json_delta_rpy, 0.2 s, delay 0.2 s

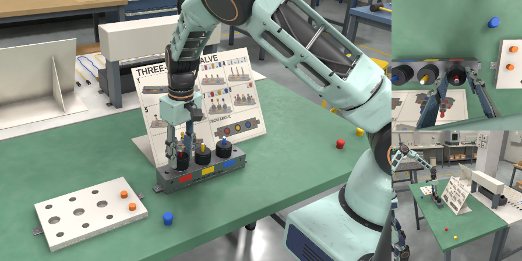R 520 142 91, 1 0 -100, -24 97 0, 44. Base. Camera -267 583 695, 74 -46 -50, -52 -86 2

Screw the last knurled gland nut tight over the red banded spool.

{"arm": {"rotation": {"roll": 0.2, "pitch": 0.3, "yaw": 0.1}, "grip": 0.40}}
